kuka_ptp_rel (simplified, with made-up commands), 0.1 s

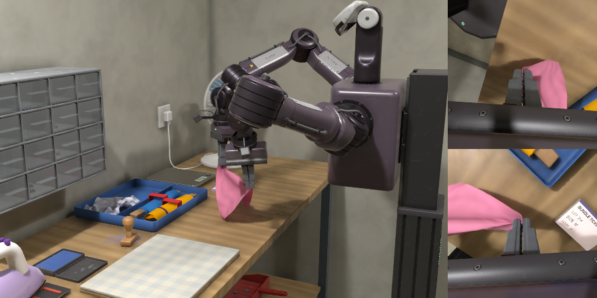R joints 129 14 -126 94 -56 37 -53, 505 -38 961, 0 9 -100, 69 -73 -6, 2. L joints 132 62 -115 138 -69 27 97, 335 153 962, -2 -26 -97, 96 28 -9, 2. Torso joints 649. Base. Camera -156 1450 1405, 39 -89 -24, -92 -40 -1

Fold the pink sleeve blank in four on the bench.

R: PTP_REL {A1 0.24, A2 0.40, A3 -0.17, A4 0.48, A5 0.18, A6 -0.22, A7 -0.70}
R: GRIP(0.0)
L: PTP_REL {A1 0.68, A2 -1.14, A3 -0.50, A4 0.31, A5 1.11, A6 0.32, A7 1.69}
L: GRIP(2.9)
